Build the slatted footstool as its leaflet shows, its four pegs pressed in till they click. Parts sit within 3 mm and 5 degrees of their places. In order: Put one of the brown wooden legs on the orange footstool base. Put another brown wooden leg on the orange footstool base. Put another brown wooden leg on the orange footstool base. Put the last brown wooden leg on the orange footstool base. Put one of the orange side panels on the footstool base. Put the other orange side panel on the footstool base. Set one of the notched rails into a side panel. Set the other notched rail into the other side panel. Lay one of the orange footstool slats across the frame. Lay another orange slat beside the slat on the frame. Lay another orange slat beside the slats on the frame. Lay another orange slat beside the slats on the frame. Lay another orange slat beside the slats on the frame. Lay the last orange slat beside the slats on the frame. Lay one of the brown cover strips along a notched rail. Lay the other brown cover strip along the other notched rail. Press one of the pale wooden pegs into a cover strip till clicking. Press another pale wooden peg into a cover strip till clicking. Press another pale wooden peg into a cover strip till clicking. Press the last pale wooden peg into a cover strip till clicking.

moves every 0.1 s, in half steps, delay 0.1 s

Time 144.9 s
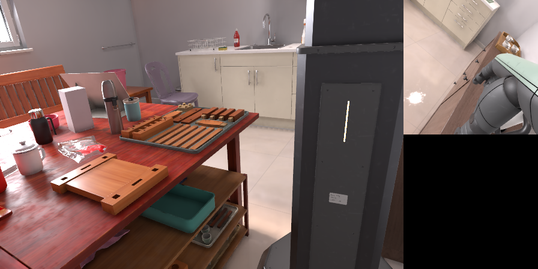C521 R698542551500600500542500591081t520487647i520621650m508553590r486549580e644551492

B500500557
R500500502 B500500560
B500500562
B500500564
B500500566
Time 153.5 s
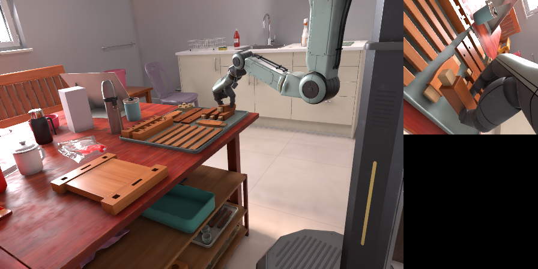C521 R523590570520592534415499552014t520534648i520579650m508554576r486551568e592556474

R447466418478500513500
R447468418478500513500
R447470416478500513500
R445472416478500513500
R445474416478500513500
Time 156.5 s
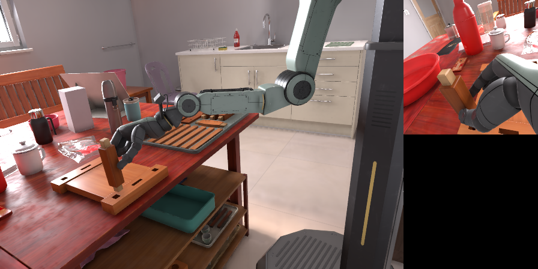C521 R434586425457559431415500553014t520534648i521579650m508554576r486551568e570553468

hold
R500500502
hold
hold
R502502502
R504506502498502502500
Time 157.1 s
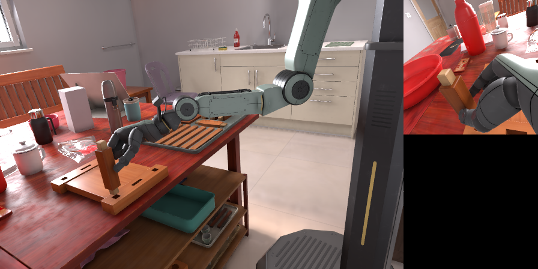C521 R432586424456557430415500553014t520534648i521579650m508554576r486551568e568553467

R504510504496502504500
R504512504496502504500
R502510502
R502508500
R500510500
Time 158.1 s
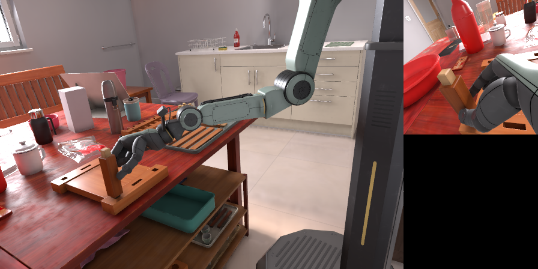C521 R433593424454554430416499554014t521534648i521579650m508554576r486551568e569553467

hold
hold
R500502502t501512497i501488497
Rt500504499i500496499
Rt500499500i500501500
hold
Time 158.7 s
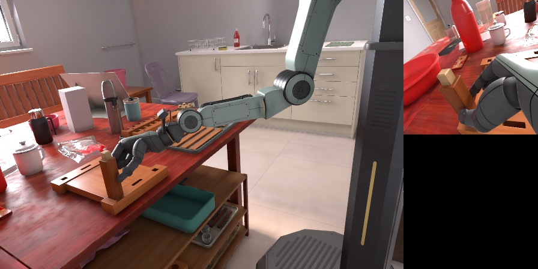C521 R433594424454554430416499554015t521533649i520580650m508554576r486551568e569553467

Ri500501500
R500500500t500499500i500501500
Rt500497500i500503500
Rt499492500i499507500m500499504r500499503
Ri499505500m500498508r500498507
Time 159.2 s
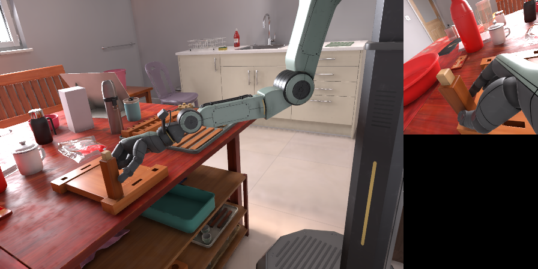C521 R433594425454554430416499554020t521530649i520583650m508554576r486551568e569553467

Rt499496500m500498509r500497508
Rm500499508r500499507
Rm500500505r500499505
Rr500500503
Rm500501502r500500502
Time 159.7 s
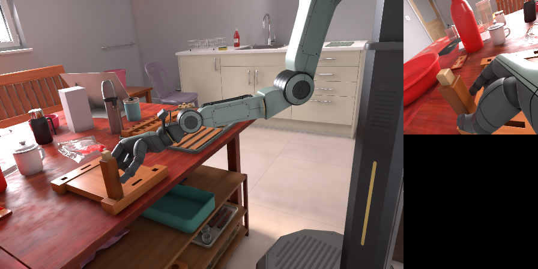C521 R433594425454554430416499554026t520524649i520587650m508552588r487548579e569553467

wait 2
R504494506
R511488516
R519480525
R523474533t500502500i500498500
R526476545504498498500t500503500i500497500
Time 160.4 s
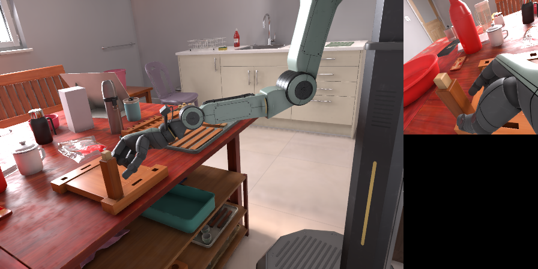C521 R435592428454554430416499554027t520524649i520587650m508553589r486549580e572554469

R526478557508500494500t500509499i501492499m500500498r500500498
R529484573516500489500t500502500i500498500m500500501r500499500
R531490587522500487500t500499500i500502500r500500501
R534492595521500485500r500500501
R535492595523500485500
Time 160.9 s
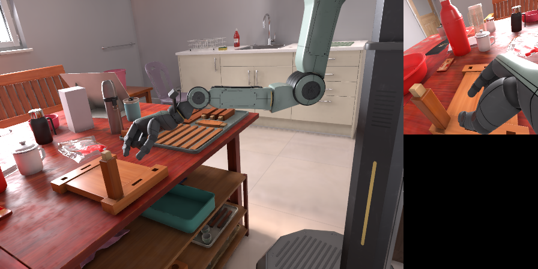C521 R443587446458565437416499554020t520529648i520584650m508553589r487548579e580555472

R534492595523500485500t500499500
R532492595523500485500
R534494595525500483500
R534496595525500483500
R532496595523500485500
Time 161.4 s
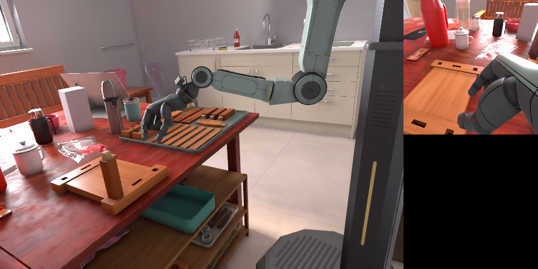C521 R454585473469582453416499554023t520527648i520586650m508553590r486548580e583555474

R532498595523500485500
R532498595525500483500
R532500595525500483500
R534502595523500483500
R534502595523500483500
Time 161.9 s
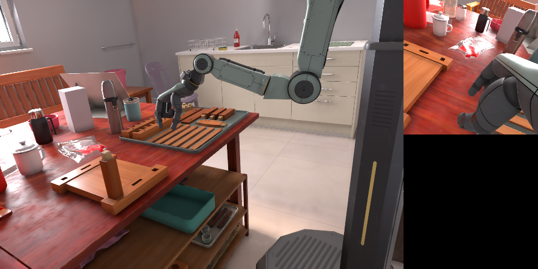C521 R463585501481594473415499553023t520527648i520586650m508553590r486548580e580555477

R532504595525500485500
R531506593525500485500
R531508593525500483500
R531508593525500483500
R533510593523500485500
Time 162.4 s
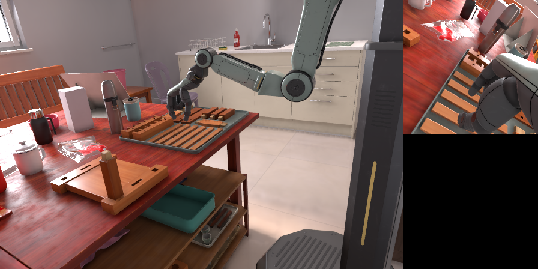C521 R473587528496600495415499553023t520527648i520586650m508553590r486548580e577554481

R533512593523500485500
R531512593525500485500
R531514593525500485500
R533516591523502485500
R531516591523500485500
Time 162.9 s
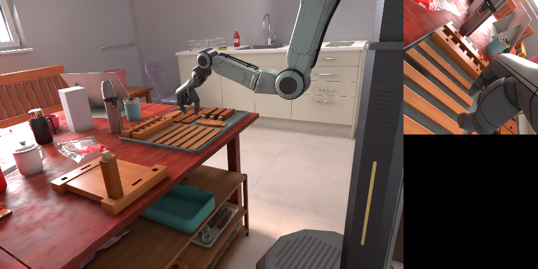C521 R483590555510598517415500552023t520527648i520586650m508553590r486548580e574553486

R531518593525500485500
R531520593525500485500
R531520591525500485500
R531520591526500487500
R533522591524500487500
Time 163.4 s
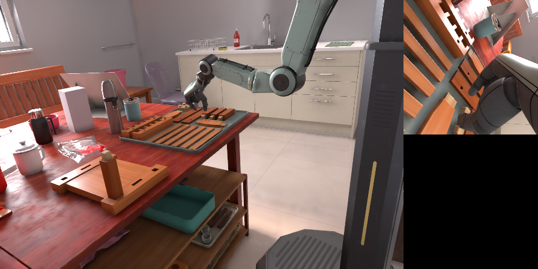C521 R492595582524589538415500553023t520527648i520586650m508553590r486548580e571551492

R531522591523500485500
R531524591523500485500
R529522587524498487500
R522518565520498491500
R514510542514500493500
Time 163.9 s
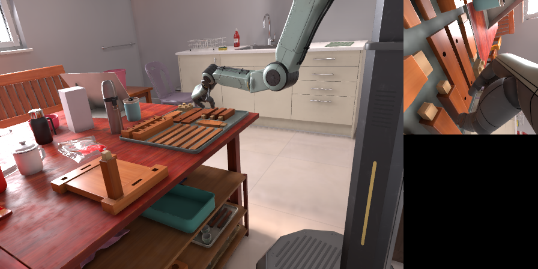C521 R502601608535575556415501553023t520527648i520586650m508553590r486548580e568549500

R505504520
hold
hold
hold
R496512502
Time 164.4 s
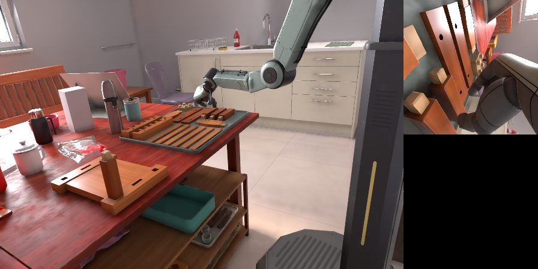C521 R504602614537571560415500553023t520527648i520586650m508553590r486548580e566547503

R494522504
R496522502
R498518502
R496514502
R494510502
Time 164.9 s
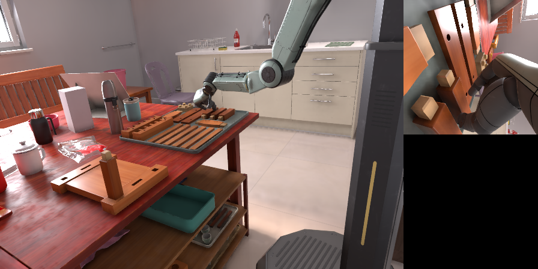C521 R503607615538571560415500553023t520527648i520586650m508553590r486548580e565547504

R494512502
R494512504t500502500i500499500
R500506500t500505500i500496500
R504500498t500501500
Rt500499500i500496500
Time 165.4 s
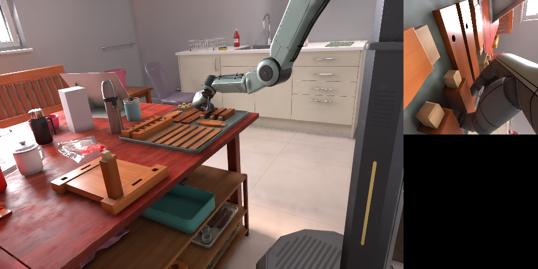C521 R502610615537571560415500553020t520529649i520584650m508553590r486548580e564546505

Rt500497500i500496500
Ri500496500
Ri500496500
Ri500495500
Rt500505499i500496499m500500499r500500499
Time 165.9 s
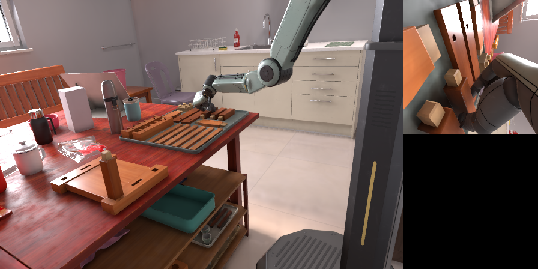C521 R502610615537571560415500553019t519527648i520578650m508553590r486548580e564546505

Rt501512498i502491497m500500496r500500497
Rt501519496i502486495r500500496
Rt501518496i502485495m500500496
Rm500500496r500500497
Rm500500496r500500497
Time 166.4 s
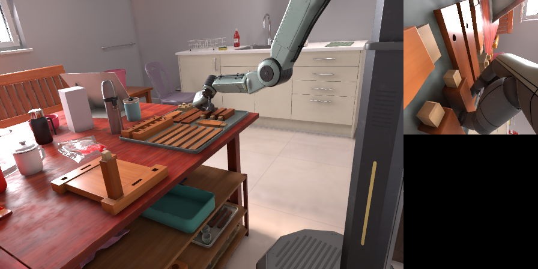C521 R502610615537571560415500553015t519530648i521576649m508553586r487548576e564546505

Rm500500496r500500497
Rm500500496r500501497
R500498500m500500496r500501497
R500490500
R500478498m500500497r500501497
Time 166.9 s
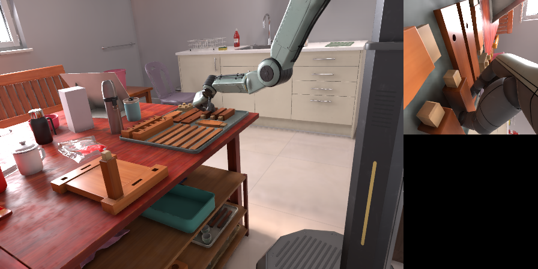C521 R502610615537571560415500553015t519530648i521576649m509553579r486549571e564546505

R500464498
R496456492498500502500
R475456471490500506500m500501499r500502499
R452462446482500511500
R439468430478500513500
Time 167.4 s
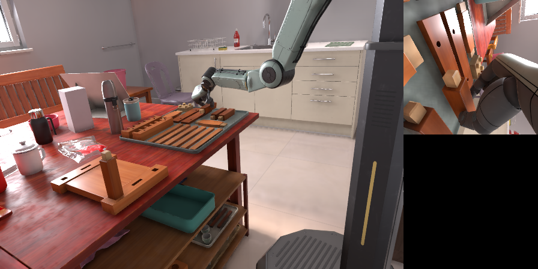C521 R500600612535574558415500553015t519530648i521576649m509553576r486551568e565547503

R435470424475500515500
R433470422473500517500
R433472422473500517500
R435474424475502515500
R433476424475500515500
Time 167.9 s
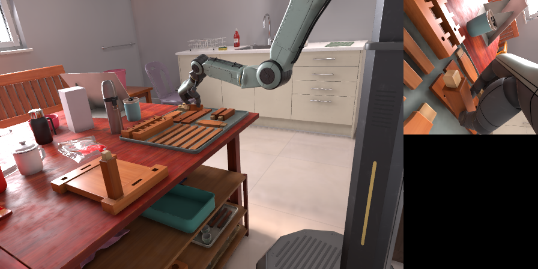C521 R480592588522590537415499552016t519530648i521576649m509554576r486552568e560547499

R431476422473500517500
R433478422473500517500
R433480422473500517500
R433482422473500517500
R433484422473500517500
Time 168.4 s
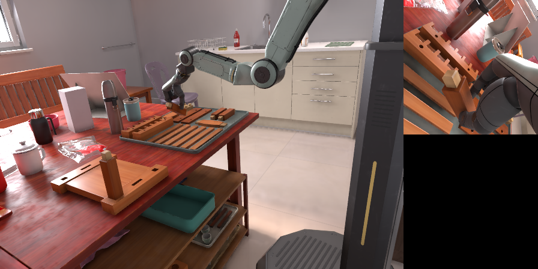C521 R463587568509598516415499553016t519530648i521576649m509554576r486552568e556545499

R435488422473500517500
R433490424473502517500
R433492422473502517500
R433494422473500517500t503517496i502485496
R433496422473500517500
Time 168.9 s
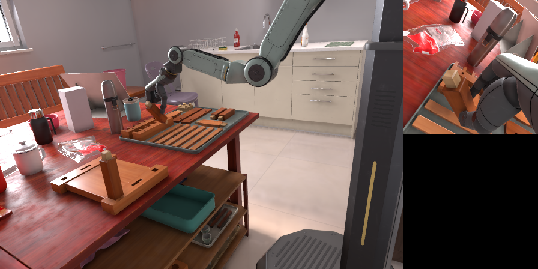C521 R444584544494599490415500553016t519530648i521576649m509554576r486552568e550543497

R433498422475500517500
R435502422475500517500
R435502422473500519500
R433504422473500519500
R433506422473502517500
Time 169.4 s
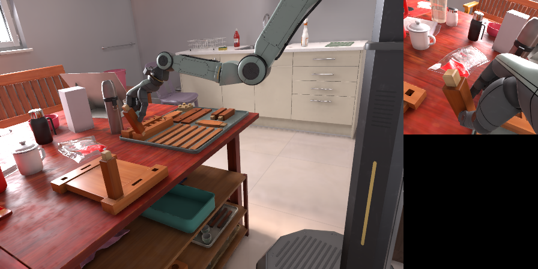C521 R425583521479591466415500553015t520531648i521576650m509554576r486552568e543540494

R433508422473502517500
R433508422475500519500
R437510426477500517500
R452506444480502513500
R469504463486502511500
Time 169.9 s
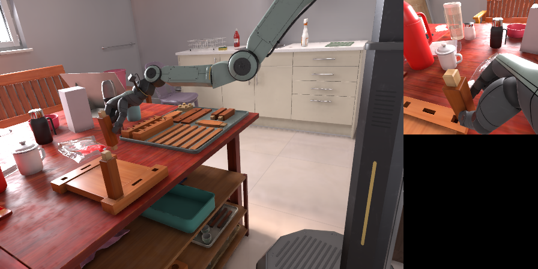C521 R406585499466576444415500552015t520531648i521576650m509554576r486552568e534535491

R485502483
hold
hold
hold
R500504502498500502500
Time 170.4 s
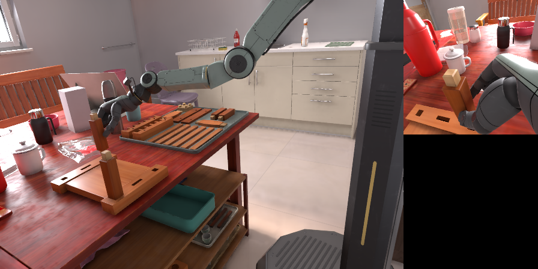C521 R402585493462571440415500553015t520531648i521576650m509554576r486552568e532533490

R502508502
R504512504498500502500
R504514502496500504500
R502512502
R500508502
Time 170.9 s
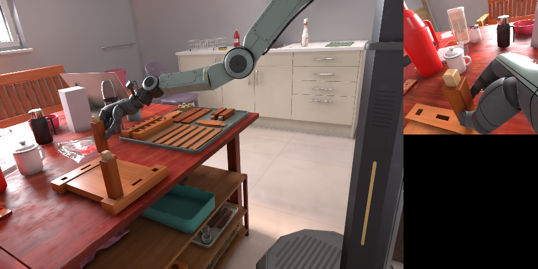C521 R402589494461568439415499553015t520531648i521576650m509554576r486552568e532533491

R500510500
R500514500
R500518500
R502518500
R502516500
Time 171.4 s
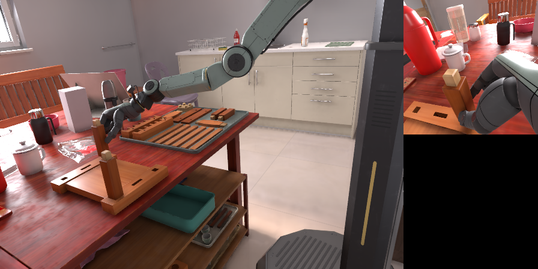C521 R402592494461568439415499553015t520531648i521576650m509554576r486552568e530532491

R500510500
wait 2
R500502500t501512498i502488497
Rt500504499i500496499
Rt500499500i500501500
hold
Ri500501500
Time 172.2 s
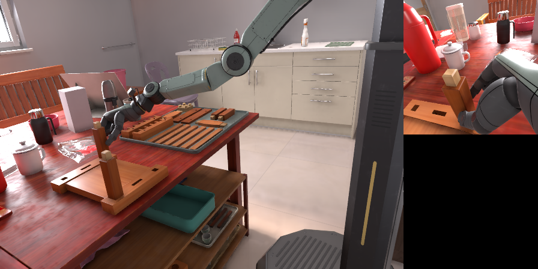C521 R402594494461568439415499553018t520529648i521578650m509554576r486552568e530531492

Rt500499500
Rt500497500i500503500
Rt500493500i499509500m500499504r500498503
Ri499509500m500499507r500497507
Rt499497500i499506500m499500507r500497508
Rt500501500m499500507r500499507
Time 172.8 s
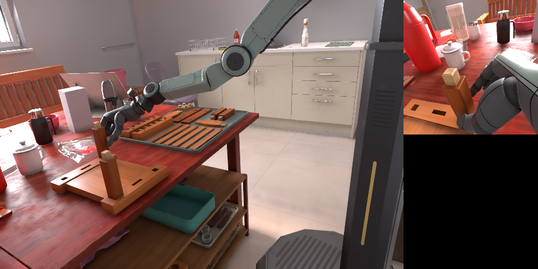C521 R402594494461568439415499553027t520523648i520586650m509553580r487550571e530531492

Rm500500506r500500505
Rm500499505r500500503
Rt500501500m500500503
Rm500500502r500500501
R500498502
R504492508
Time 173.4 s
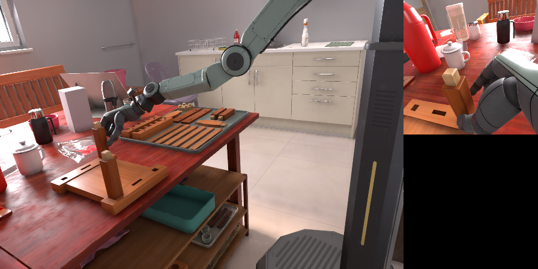C521 R402594494461568439415499553027t520524648i519588650m508552589r487549579e530531492

R511484516
R517474523
R521468529500500498500t500501500i500498500
R529474537506500496500
R542482548512500494500t500507499i501492499m500500498r500500498
